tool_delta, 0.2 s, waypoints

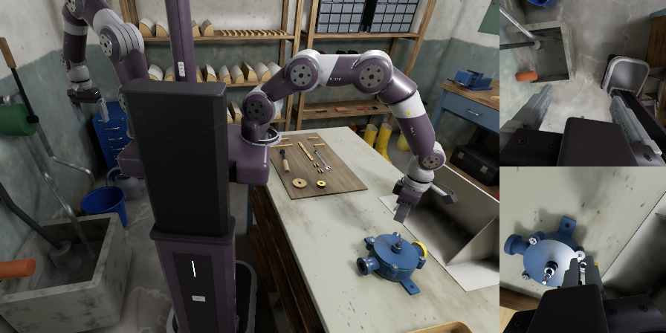R 482 583 593, 0 100 0, 64 0 77, 12. L -626 453 995, 0 100 0, 100 0 -8, 94. Base. Camera 716, 1 56 83, 100 -2 0

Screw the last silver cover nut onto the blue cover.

R486491524500499491488 L500500500500500500500 B500500500
